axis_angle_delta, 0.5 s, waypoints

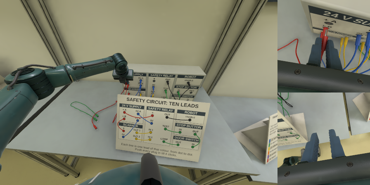R 337 -417 361, 42 0 -91, 1 -100 1, 22. L 649 135 214, 50 0 -87, -1 -100 -1, 11. Base. Head 5 40. Camera 114 7 584, 76 6 -64, 8 -100 0

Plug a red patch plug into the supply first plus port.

left position: 0.6 -0.2 0.0; gripper: 0.0
base: 0.0 0.0 0.0
